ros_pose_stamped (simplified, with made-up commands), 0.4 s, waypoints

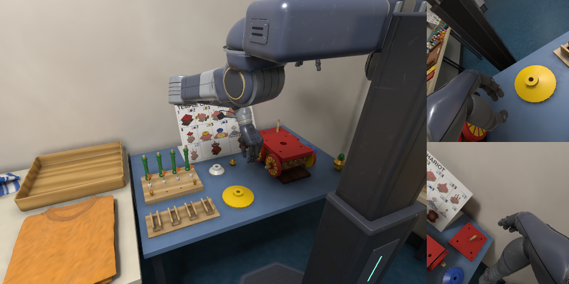R 513 -321 403, 0 0 -100, 98 17 0, 96, tips 15 -12 123, 21 106 124, 4 106 125, -13 107 122, -28 104 102. L 357 50 94, 1 3 -100, 99 11 1, 24, tips 15 -27 124, 24 -67 126, 7 -66 126, -10 -40 66, -22 -39 59. Base. Camera -343 458 625, 82 -30 -49, -35 -94 -2
right_pose: {position: {x: 0.5133, y: -0.3211, z: 0.4030}, orientation: {x: -0.643, y: -0.766, z: 0.001, w: 0.001}}
right_gripper: {position: 0.0960}
right_thumb: {thumb_x: 0.0150, thumb_y: -0.0121, thumb_z: 0.1231}
right_index: {index_x: 0.0211, index_y: 0.1057, index_z: 0.1242}
right_middle: {middle_x: 0.0040, middle_y: 0.1063, middle_z: 0.1253}
right_ring: {ring_x: -0.0125, ring_y: 0.1067, ring_z: 0.1216}
right_little: {little_x: -0.0281, little_y: 0.1044, little_z: 0.1022}
left_pose: {position: {x: 0.3566, y: 0.0501, z: 0.0941}, orientation: {x: -0.667, y: -0.745, z: -0.012, w: 0.007}}
left_gripper: {position: 0.0243}
left_thumb: {thumb_x: 0.0151, thumb_y: -0.0273, thumb_z: 0.1241}
left_index: {index_x: 0.0235, index_y: -0.0667, index_z: 0.1255}
left_middle: {middle_x: 0.0066, middle_y: -0.0665, middle_z: 0.1255}
left_ring: {ring_x: -0.0097, ring_y: -0.0401, ring_z: 0.0662}
left_little: {little_x: -0.0216, little_y: -0.0394, little_z: 0.0592}
base: {forward: 0.0000, left: 0.0000, turn_left: 0.000}

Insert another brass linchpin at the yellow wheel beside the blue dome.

right_pose: {position: {x: 0.5130, y: -0.3209, z: 0.4028}, orientation: {x: -0.643, y: -0.766, z: 0.001, w: 0.001}}
right_thumb: {thumb_x: 0.0149, thumb_y: -0.0120, thumb_z: 0.1231}
left_pose: {position: {x: 0.3690, y: 0.1730, z: 0.0820}, orientation: {x: -0.486, y: -0.874, z: -0.010, w: 0.009}}
left_gripper: {position: 0.0245}
left_thumb: {thumb_x: 0.0152, thumb_y: -0.0272, thumb_z: 0.1241}
left_middle: {middle_x: 0.0066, middle_y: -0.0667, middle_z: 0.1256}
left_ring: {ring_x: -0.0097, ring_y: -0.0401, ring_z: 0.0663}
left_little: {little_x: -0.0214, little_y: -0.0392, little_z: 0.0587}
